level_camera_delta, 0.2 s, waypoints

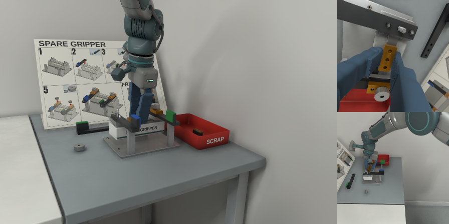R -84 210 721, -10 98 17, -50 -19 84, 20. Base. Camera 280, 1 26 96, 100 -3 0

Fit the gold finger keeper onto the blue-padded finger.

R499480500501498501492 B500500500
